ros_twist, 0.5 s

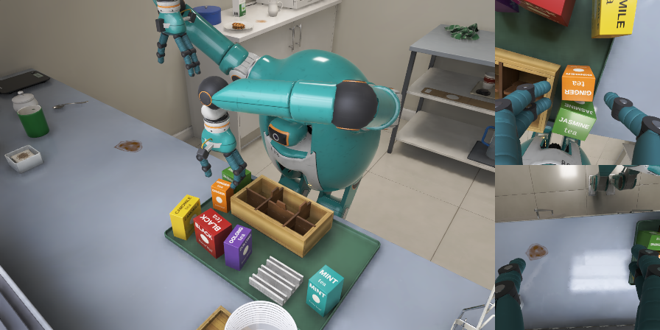R 308 -286 305, 0 0 -100, 0 100 0, 126, tips 0 -75 146, 12 74 147, -12 74 147. L 433 -3 108, -1 0 -100, 20 -98 0, 66, tips 0 42 146, 12 -41 147, -12 -41 147. Base. Camera 951 548 688, -61 -54 -59, -65 76 -2

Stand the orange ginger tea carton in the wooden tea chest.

right_twist: {linear: {x: 0.000, y: 0.000, z: 0.000}, angular: {x: 0.00, y: 0.00, z: 0.00}}
right_gripper: {position: 0.126}
right_thumb: {thumb_x: 0.000, thumb_y: 0.000, thumb_z: 0.000}
right_index: {index_x: 0.000, index_y: 0.000, index_z: 0.000}
right_middle: {middle_x: 0.000, middle_y: 0.000, middle_z: 0.000}
left_twist: {linear: {x: 0.004, y: -0.001, z: -0.032}, angular: {x: 0.00, y: -0.01, z: 0.00}}
left_gripper: {position: 0.055}
left_thumb: {thumb_x: 0.000, thumb_y: -0.012, thumb_z: 0.001}
left_index: {index_x: 0.000, index_y: 0.010, index_z: 0.001}
left_middle: {middle_x: 0.000, middle_y: 0.011, middle_z: 0.000}
cmd_vel: {linear: {x: 0.000, y: 0.000}, angular: {z: 0.000}}
